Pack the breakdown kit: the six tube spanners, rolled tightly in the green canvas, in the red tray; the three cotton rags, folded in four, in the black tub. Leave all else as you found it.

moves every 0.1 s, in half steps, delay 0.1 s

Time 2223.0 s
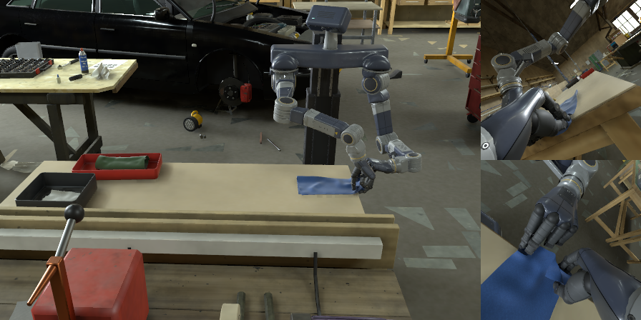C525 R615735661467594497594533495006t516538622i523559624m506559624r490540564l479539557e546666706 L621734685429570492569572507000t514460625i524454624m507451626r490457556l478459551e674728762

R504500501t500502500i500499500m500499500l500501499
R504502501t500503500i500498500r499501498l500501499
Rt500504499i499497500m500497500
Rt500506498i499496499m500496499r500500498l500500499
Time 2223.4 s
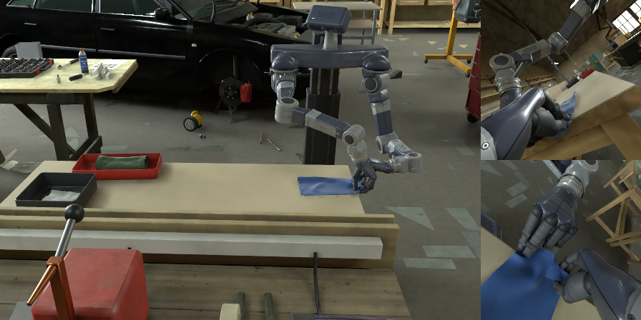C525 R617735661467594497594533495004t516539622i523558624m506558624r490541561l479540556e547666706 L621734685429570492569572507000t514460625i524454624m507451626r490457556l478459551e674728762

R500498503t501507498i499495499m500496499r500500498l500500498
Rr500501497
Rt500503500i500498500m500499500l501501498
Rt500501500i500499500r500501498l501501498
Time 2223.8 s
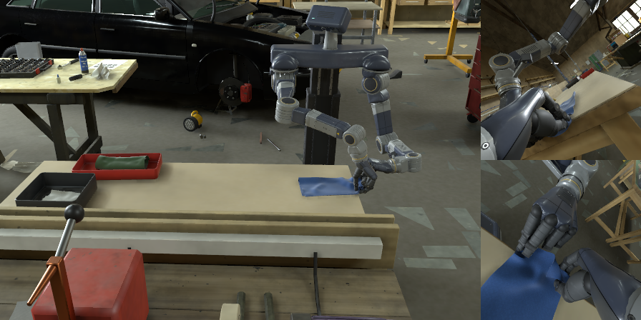C525 R617735661467594497594533495001t516540622i523556624m506556624r490542559l478540554e547666706 L621734685429570492569572507000t514460625i524454624m507451626r490457556l478459551e674728762

Rt500499500l500501499
Rt500499501i500499500m500499500r500500501
Rt500498501i501500500m500501500l500499501
R500498503499502499500t499490502i501509501m500510502r500499502l501499502
R501496501500502497500t499477502i501521502m500522502r500499505l500499503
R503494500500502497500t500472501i500525501m500526501r500500504l500499503
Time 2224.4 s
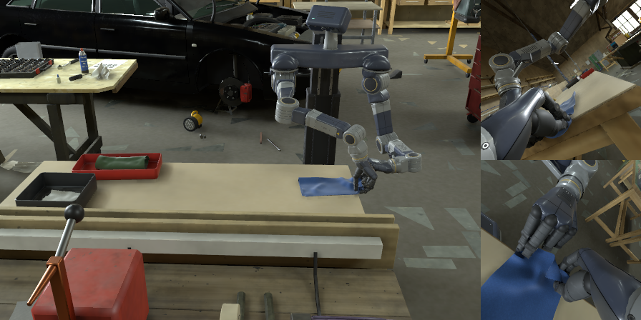C525 R617735661468595497594532494014t515533624i524562626m507562625r490542560l479540554e547666706 L621734685429570492569572507000t514460625i524454624m507451626r490457556l478459551e674728762

R504494501500504497500i499519499m500519499r500500504
R506494503501504496500l500500502
R504494501501504496500i500504499r500500502
R504494501501504496500r500500502l500500502
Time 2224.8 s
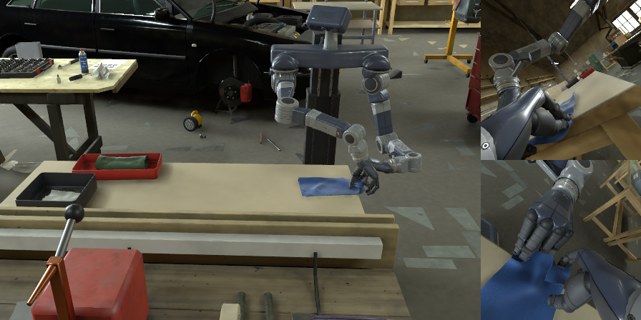C525 R619734661470595499595530492061t515509625i523585625m507585625r490541564l478540557e547667706 L621734685429570492569572507000t514460625i524454624m507451626r490457556l478459551e674728762

R504494501501506496500r500499501
R504494501503508497500r500499501
R506494500503508497500l501500501
R506494500503506497500
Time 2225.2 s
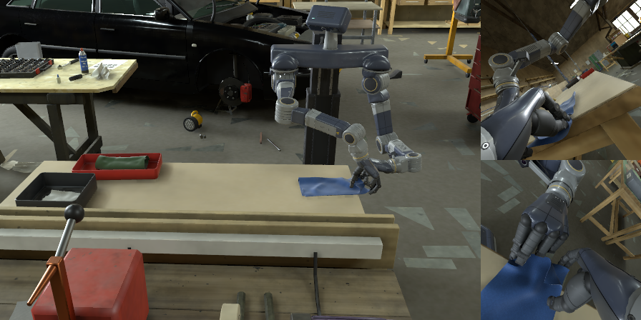C525 R620733661472596502595528487062t515508625i524585625m507585625r490540566l478539558e547667706 L621734685429570492569572507000t514460625i524454624m507451626r490457556l478459551e674728762

R506494500501506496500
R506494500500506497500
R504496501501506499500
R506496500500506500500
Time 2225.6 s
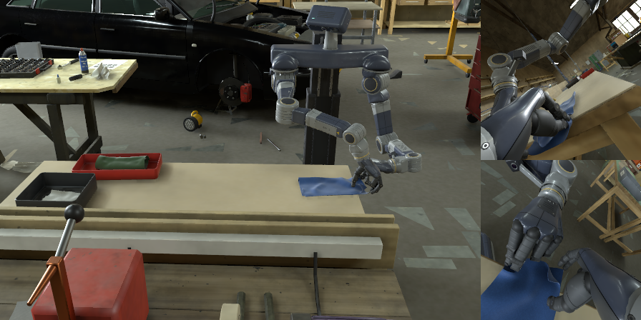C525 R621732660475597504595526483062t515508625i524585625m507585625r490540566l479539559e548667706 L621734685429570492569572507000t514460625i524454624m507451626r490457556l478459551e674728762

R506498500500508500500
R506498500500506500500
R504498501500504500500
R504498501500504500500
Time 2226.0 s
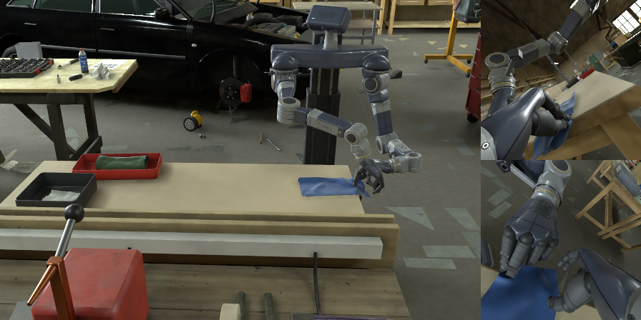C525 R623732660475597506594526479062t515508625i524585625m507585625r490540566l479539559e549667706 L621734685429570492569572507000t514460625i524454624m507451626r490457556l478459551e674728762

hold
hold
hold
hold
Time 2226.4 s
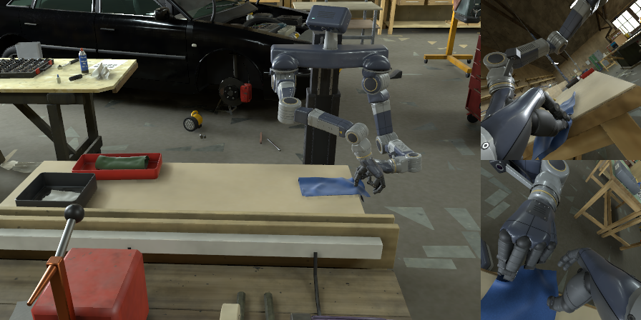C525 R624732660475597506594526478062t515508625i524585625m507585625r490540566l479539559e550666706 L621734685429570492569572507000t514460625i524454624m507451626r490457556l478459551e674728762

hold
hold
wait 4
R497500503499498501500
R499504504499496507500
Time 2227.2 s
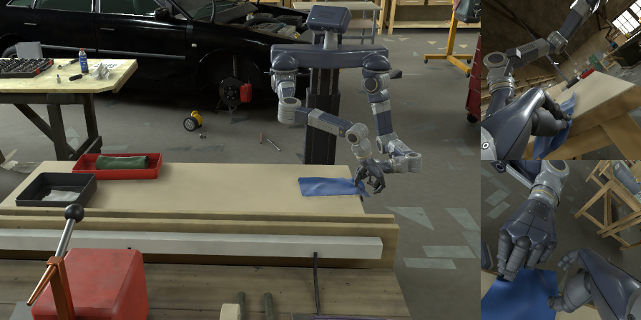C525 R623732660474596506594526478062t515508625i524585625m507585625r490540566l479539559e550666706 L621734685429570492569572507000t514460625i524454624m507451626r490457556l478459551e674728762

R499506504499494510500e523490499
R497506503500492511500
R496508504499490513500
R496508507499490513500
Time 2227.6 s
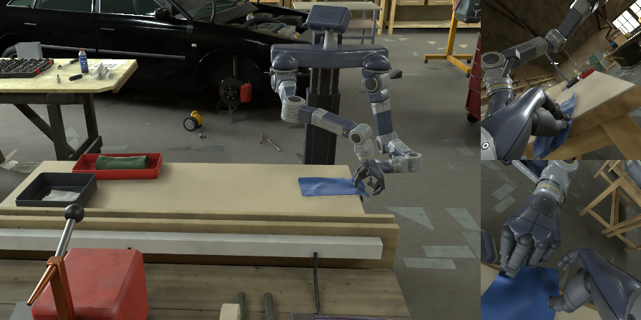C525 R623734660466594504592534484062t515508625i524585625m507585625r490540566l479539559e555665706 L621734685429570492569572507000t514460625i524454624m507451626r490457556l478459551e674728762

R497508506499492510500
R497508503499494510500
R497510503500496508500
R497510506502498507500
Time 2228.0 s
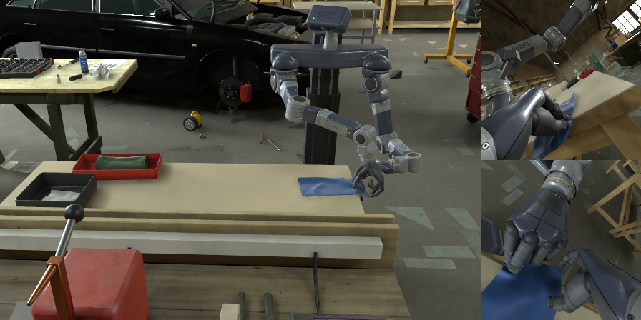C525 R622736661459591502590541488062t515508625i524585625m507585625r490540566l479539559e559665706 L621734685429570492569572507000t514460625i524454624m507451626r490457556l478459551e674728762

R496510504500498506500
R497508503499498504500
R497506503500498503500
R499504504
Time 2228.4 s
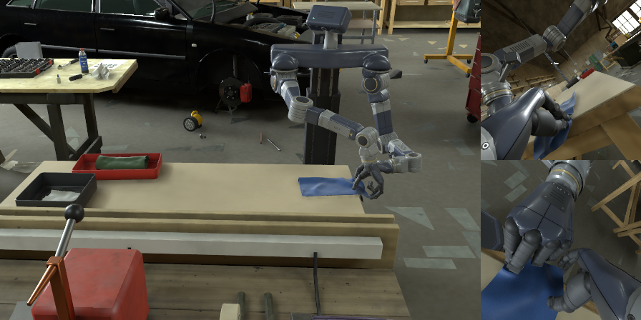C525 R622738661455589502589545489062t515508625i524585625m507585625r490540566l479539559e561666707 L621734685429570492569572507000t514460625i524454624m507451626r490457556l478459551e674728762

R500502503
R499500501499500501500
hold
hold
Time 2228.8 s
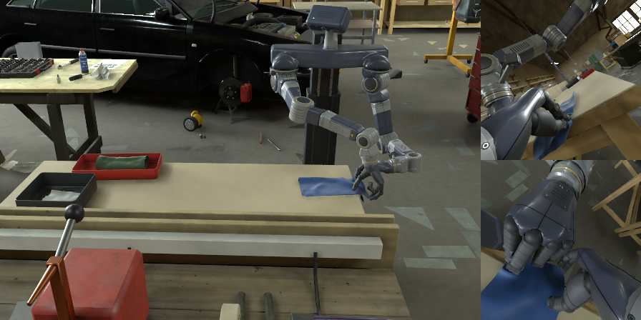C525 R622739661454589501588545490062t515508625i524585625m507585625r490540566l479539559e562666707 L621734685429570492569572507000t514460625i524454624m507451626r490457556l478459551e674728762

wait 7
R497500503
R494500503
R492498503
R490498502
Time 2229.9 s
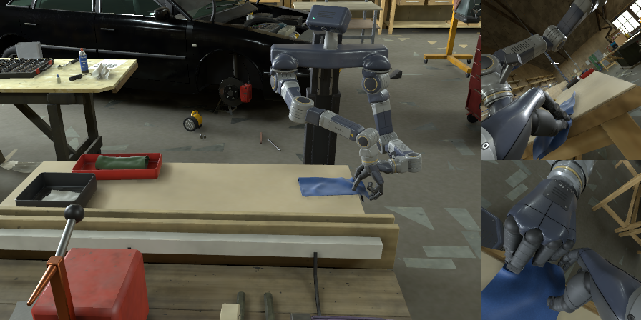C525 R621739661454589501588545489062t515508625i524585625m507585625r490540566l479539559e561666707 L621734685429570492569572507000t514460625i524454624m507451626r490457556l478459551e674728762

R490498502
R490500502
R487500502
R487500502
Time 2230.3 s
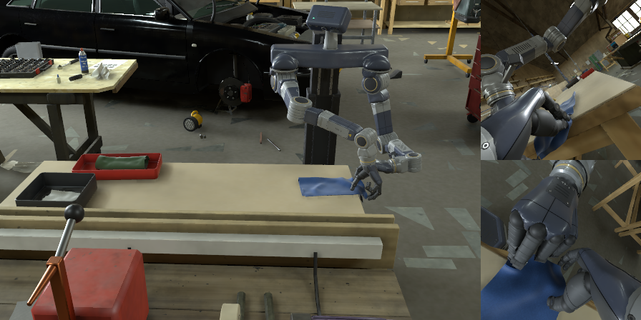C525 R620739661455589501589545489062t515508625i524585625m507585625r490540566l479539559e559666706 L621734685429570492569572507000t514460625i524454624m507451626r490457556l478459551e674728762

R487500502
R487500502
R490498502
R490496502
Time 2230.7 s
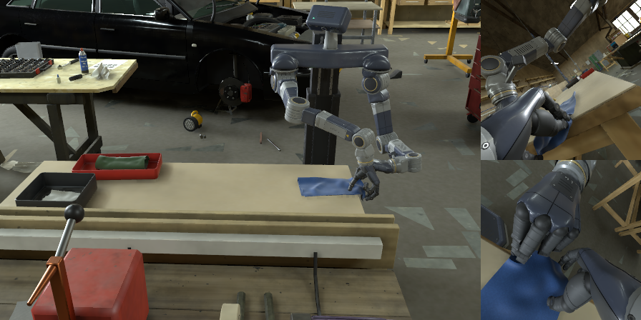C525 R617739661455589501588545489062t515508625i524585625m507585625r490540566l479539559e557666706 L621734685429570492569572507000t514460625i524454624m507451626r490457556l478459551e674728762

R490496502
R490498502
R490498502
R492498503
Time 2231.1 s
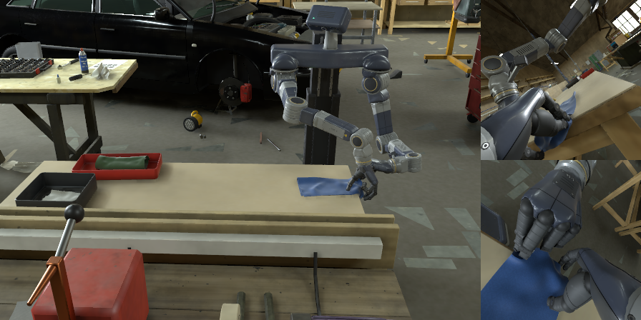C525 R615739661455589501589545489062t515508625i524585625m507585625r490540566l479539559e555666706 L621734685429570492569572507000t514460625i524454624m507451626r490457556l478459551e674728762

R493498505
hold
hold
R499496501 L497498503
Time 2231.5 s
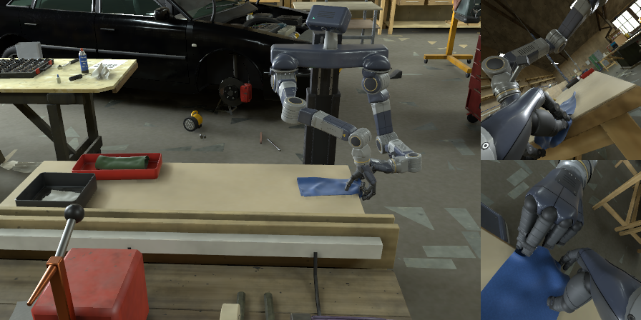C525 R614739661455589501589545489062t515508625i524586625m507585625r490540566l479539559e554666706 L621734685429570492569572507000t514460625i524454624m507451626r490457556l478459551e674728762

R499494501 L496498502
R499492501 L493498502
R499492501 L493498502
R497492503 L493498505
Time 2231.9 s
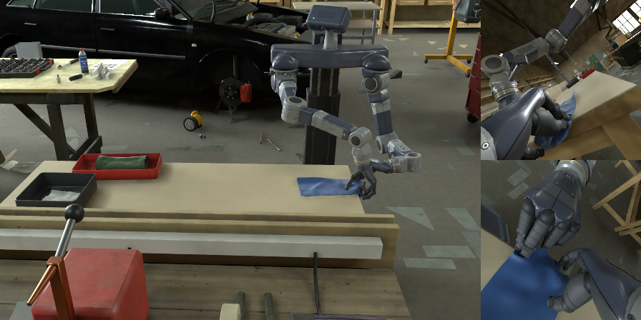C525 R615737661455589501589545489062t515508625i524586625m507585625r490540566l479539559e554666706 L620734685429570492569572507000t514460625i524454624m507451626r490457556l478459551e674728762

R497492503 L494498503
R499492501 L494498503
hold
hold
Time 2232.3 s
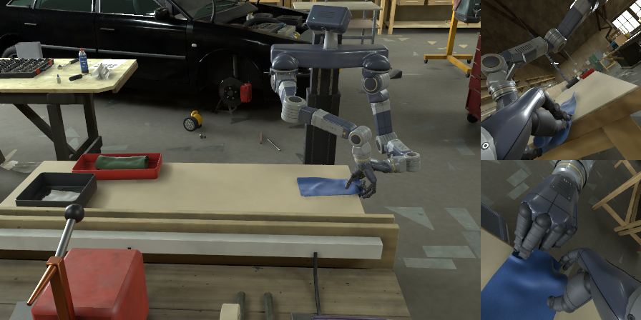C525 R615736661455589501589545490062t515508625i524586625m507585625r490540566l479539559e554665706 L620734685429570492569572507000t514460625i524454624m507451626r490457556l478459551e674728762

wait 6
L496500502
hold
hold
R497498503
hold
hold
hold
R500498503
R504498501
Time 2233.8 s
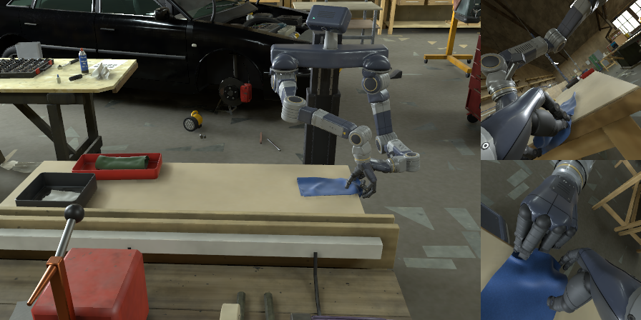C525 R615736661454589501588545490062t515508625i524586625m507585625r490540566l479539559e554665706 L619734685429570492569572507000t514460625i524454624m507451626r490457556l478459551e674728762

R510498501
R516498501
R520496502
R517490502
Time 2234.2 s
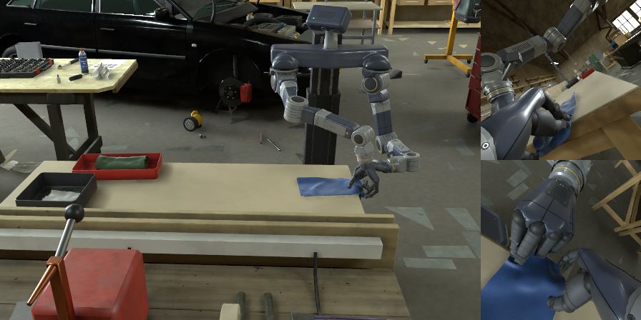C525 R618736661454589501588545490062t515508625i524586625m507585625r490540566l479539559e558665706 L619734685429570492569572507000t514460625i524454624m507451626r490457556l478459551e674728762

R513484501
R506480500
R501476501
R497476503
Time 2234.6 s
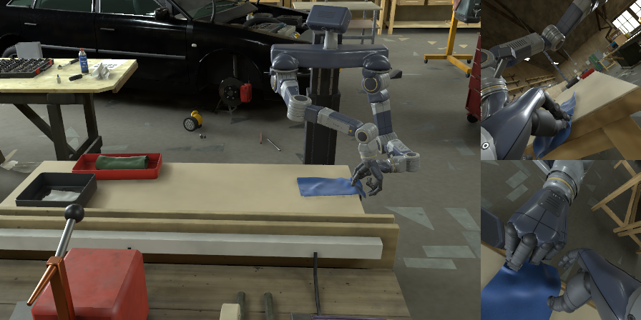C525 R620732660454589501588545490062t515508625i524586625m507585625r490540566l479539559e559664706 L619734685429570492569572507000t514460625i524454624m507451626r490457556l478459551e674728762

R496476502
R497476500
R499476501
R499478501
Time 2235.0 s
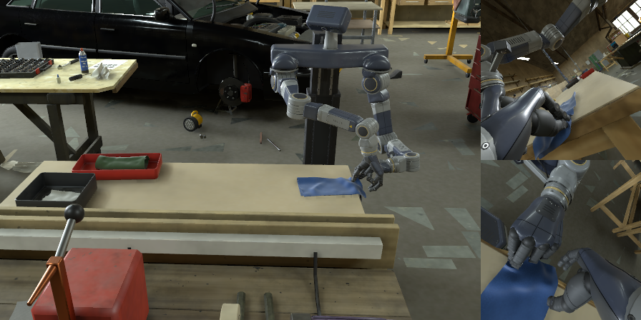C525 R620727660455589501589545490062t515508625i524586625m507585625r490540566l479539559e559661706 L619734685429570492569572507000t514460625i524454624m507451626r490457556l478459551e674728762

R497480500
R496484502
R497488503
hold
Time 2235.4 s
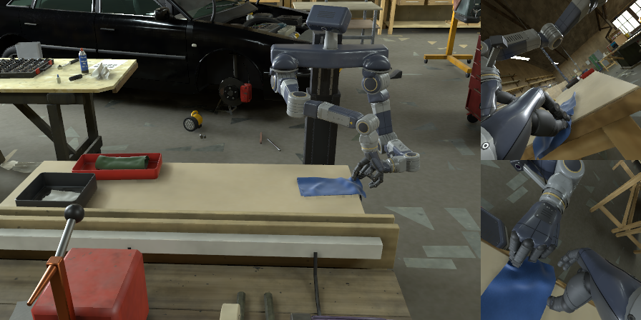C525 R620724660455589501589545490062t515508625i524586625m507585625r490540566l479539559e559660706 L619734685429570492569572507000t514460625i524454624m507451626r490457556l478459551e674728762

hold
hold
R487496502500502497500t500507500i500491500m500492500e484494499
R476494500500504494500t500511500i500487500m500488500e466492499
R463492499500506492500t500511500i500488500m500488500
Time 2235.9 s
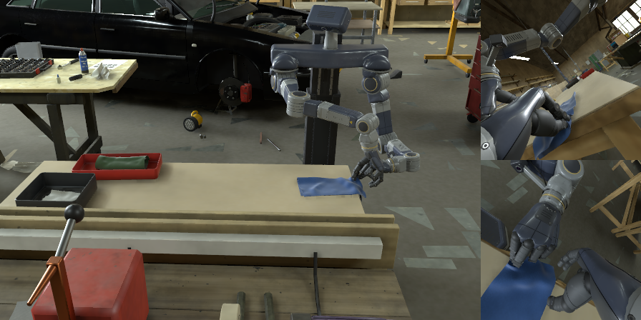C525 R619723660456590502589544489054t515512625i524581625m507581625r490540566l479539559e555659705 L619734685429570492569572507000t514460625i524454624m507451626r490457556l478459551e674729762

R459492500501506490500t500510500i500488500m500488500
R457490499501506490500t500510500i500488500m500488500
R459492500500506492500t500510500i500488500m500488500
R458490502500508492500t500512500i500495500m500495500
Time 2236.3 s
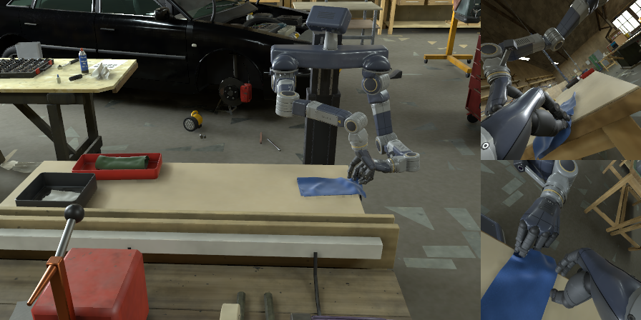C525 R611722660462592504591538485025t515525625i524564625m507565625r490540566l479539559e543659706 L619734685429570492569572507000t514460625i524455624m507451626r490457556l478459551e674729762

R456490500501508490500t500505500i500495500m500495500
R457492499501506490500t500506499m500496500
R459492500500506492500m500498499e455500510
R459490500498508490500t501512496i499494498m499495497r500500498l500500499e454500512
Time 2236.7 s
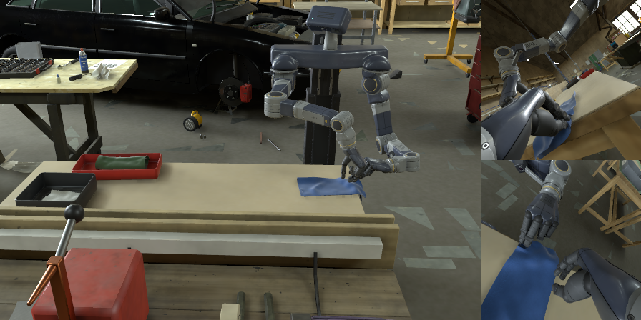C525 R602720659469595505593532480009t515534624i524558626m507558625r490540566l479539559e531660708 L619734685429570492569572507000t514460625i524454624m507451626r490457556l478459551e674728762

R456490500500508489500t500502499i499498499m500498499r499500500l500499500e451504515
R458496502501506490500t500506498i499496499m500496499r500500498l500500499e455508516
R458500502500506492500t501510496i499495498m500495498r500500497l500500497
R459504503498508493500t501513495i499493498m499494498l501501497
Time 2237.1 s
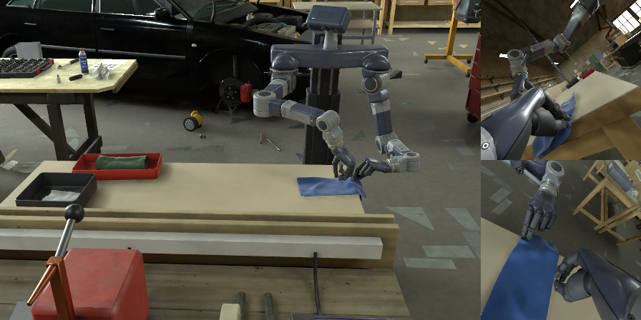C525 R593719659476597506594524475000t516541622i523554624m506554623r490540565l479539558e521661711 L619734685429570492569572507000t514460625i524455624m507451626r490457556l478459551e674729762

R461510504498508496500t499493503i501504501m500504502r500500502l500500502
R462514506498506496500t500494502i500502501m500503502r500500502l500500502
R462516506498506496500t499493503i501504501m501505502r500500502
R462516506498506496500m500502501r500500501l500500501
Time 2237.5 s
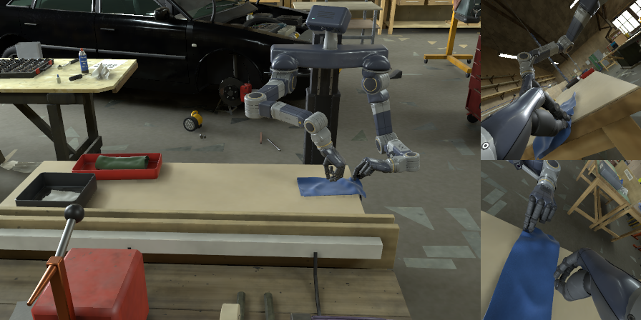C525 R585721660481598506593520469002t515539623i523555625m506555624r490540565l478539558e513665716 L619734685429570492569572507000t514460625i524455624m507451626r490457556l478459551e674729762

R462516506498506496500t500498501e471512520
R462516506498508496500e470508521
R463516507500508494500e471514522
R465518506498506493500e473518524
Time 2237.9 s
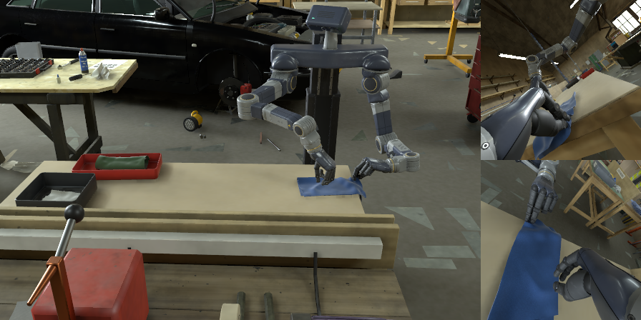C525 R577725661484599506592517464006t515536624i524557625m506557625r490540566l478539559e506667721 L619734685429570492569572507000t514460625i524455624m507451626r490457556l478459551e674729762

R466520504497506494500
R475524504
R486528503
R493524502
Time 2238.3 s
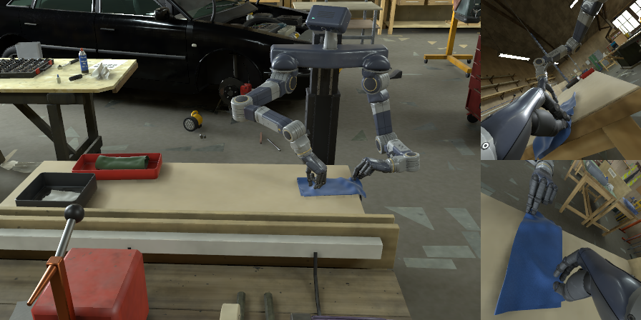C525 R571730661488599506591513461006t515536624i524557625m506557625r490540566l478539559e502671725 L619734685429570492569572507000t514460625i524455624m507451626r490457556l478459551e674728762

R497516503
R499506501
hold
hold
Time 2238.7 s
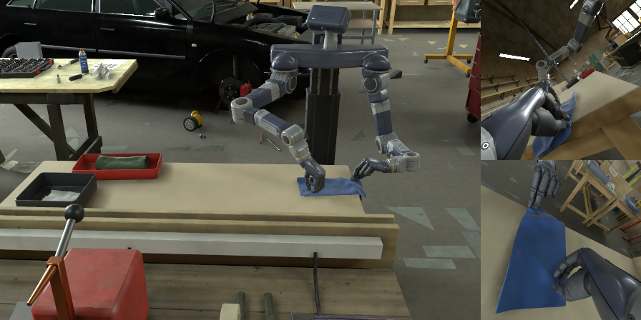C525 R570733661488599505591514461006t515536624i524557625m506557625r490540566l478539559e502673725 L619734685429570492569572507000t514460625i524455624m507451626r490457556l478459551e674728762

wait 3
R500500503
R500502503
R499504501
hold
R499502501
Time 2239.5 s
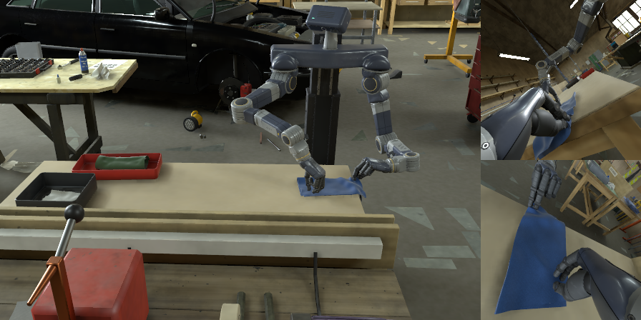C525 R570734661488599505591513461006t515536624i524557625m506557625r490540566l478539559e502673725 L619734685429570492569572507000t514460625i524455624m507451626r490457556l478459551e674728762

hold
Ri499500500
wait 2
R497502503m501501501
R495502506i500501501
R492502506
R490502507i501501501
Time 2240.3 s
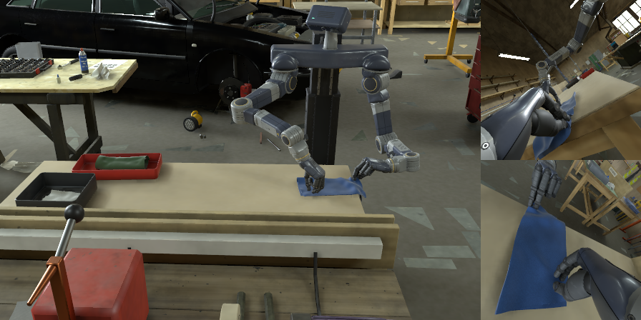C525 R570734661488599505591513461006t515536624i523557625m507557625r490540566l478539559e501673726 L619734685429570492569572507000t514460625i524455624m507451626r490457556l478459551e674728762

R489502509
R489502509
R489502509m499501500
R486502509
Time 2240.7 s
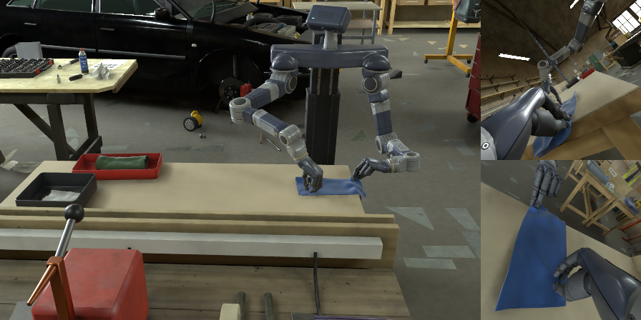C525 R568734663488599505591513461006t515536624i524558626m507557626r490540566l478539559e500673727 L619734685429570492569572507000t514460625i524455624m507451626r490457556l478459551e674728762

R486500509i500500499
R486500509
R489500509
R489500509
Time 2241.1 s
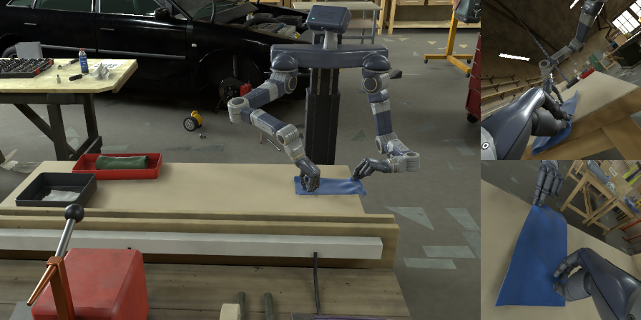C525 R565734664488599505591513461006t515536624i524558625m506558625r490540566l478539559e498674729 L619734685429570492569572507000t514460625i524455624m507451626r490457556l478459551e674728762

R488500508
R488500508
R489500506m501500500
R490500507
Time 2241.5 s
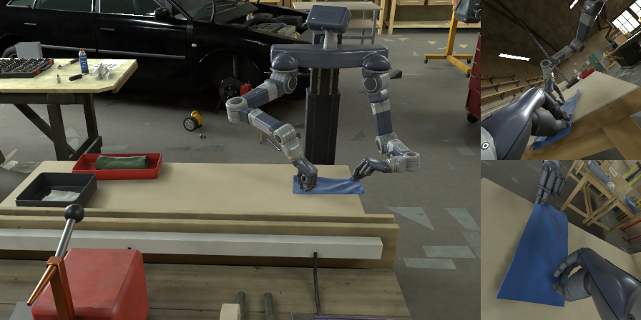C525 R563734665488599505591513461006t515536624i524558625m506558625r490540566l478539559e496674731 L619734685429570492569572507000t514460625i524455624m507451626r490457556l478459551e674728762

R490500507
R492502506m500499500
R493502505
hold
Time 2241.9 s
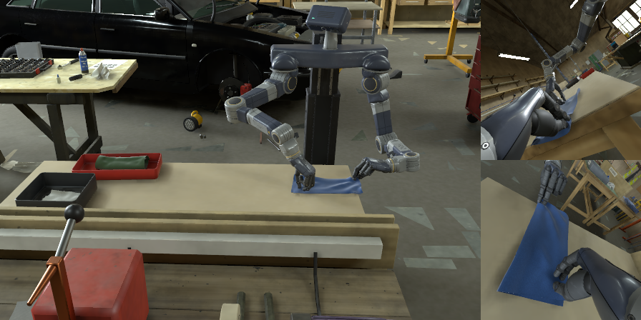C525 R561734666488599505591513461006t515536624i524558625m507558625r490540566l478539559e495674732 L619734685429570492569572507000t514460625i524455624m507451626r490457556l478459551e674728762

hold
hold
R500496500i500500501m499500500
R503490500501500501500
R506482500 L496500502
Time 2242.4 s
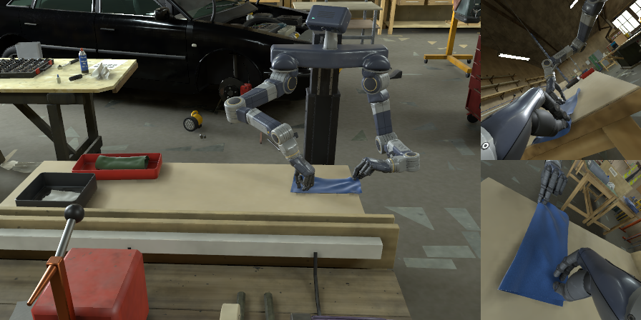C525 R561733666488599506591514461006t515536624i524558626m506557625r490540566l478539559e495674732 L619734685429570492569572507000t514460625i524455624m507451626r490457556l478459551e674728762

R507478498500498503500 L494500503
R507478498i500500499 L494502503
R506478500501498501500 L493502502
R506478500501498501500
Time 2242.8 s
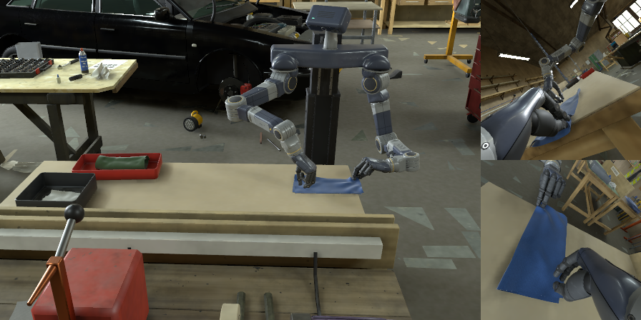C525 R562729666486599506591515462006t515536624i524557625m506557625r490540566l478539559e496671730 L619734685429570492569572507000t514460625i524455624m507451626r490457556l478459551e674728762

R506478497500498503500 L492502503
R504480498
R504482498501498501500 L490502502
R503486500 L489502503
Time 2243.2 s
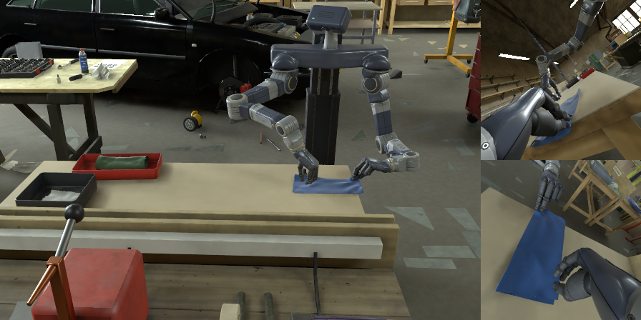C525 R564725665484599506591517463006t515536624i524558625m506557625r490540566l478539559e498669728 L619734685429570492569572507000t514460625i524455624m507451626r490457556l478459551e674728762

R500492500
R499496501
hold
hold
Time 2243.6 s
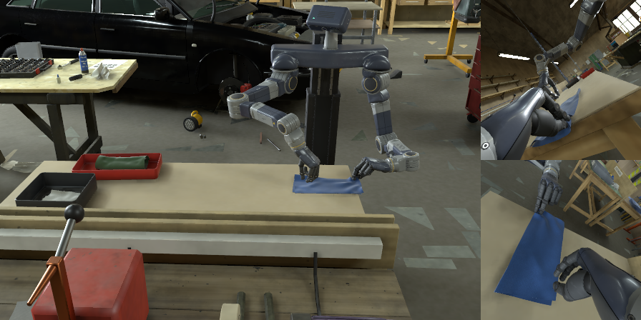C525 R564723665484598507592518464006t515536624i524558625m506557625r490540566l478539559e498668728 L619734685429570492570571507000t514460625i524455624m507452626r490457556l478459551e674729762

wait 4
R496500502
hold
hold
R499500501
R501500501t500495500i500504500m501505500e505490491
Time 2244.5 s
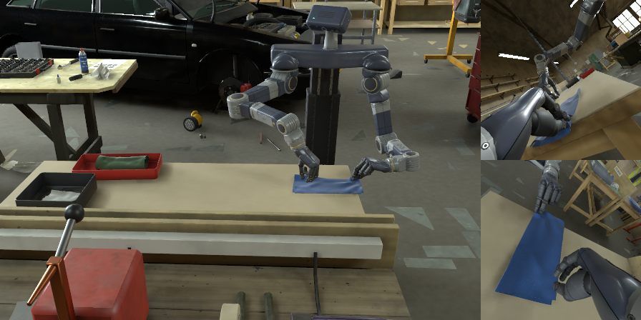C525 R564723665484598507592518464006t515536624i524558625m506557625r490540566l478539559e498668728 L619734685429570492570571507000t514460625i524455624m507452626r490457556l478459551e674729762

R520496499500498503500t500488500i500512500m501512500
R541490497500494506500
R562488495502492507500m500507500
R575486493503490508500
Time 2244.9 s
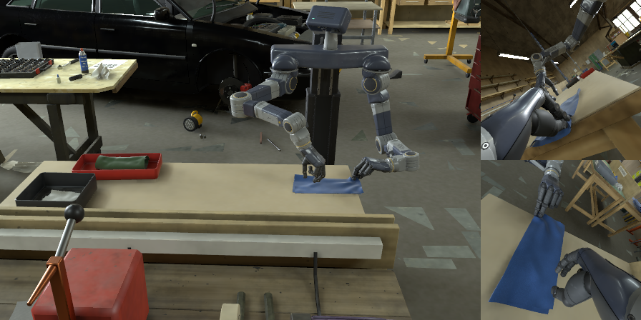C525 R572722664480598507592521467029t515525624i524569625m507569625r490540566l478539559e504665722 L619734685429570492570571507000t514460625i524455624m507452626r490457556l478459551e674729762

R580484493503490508500e570480450
R579484494503490508500e576478453
R573484494500490508500e575480460
R566486493502492507500e570484469
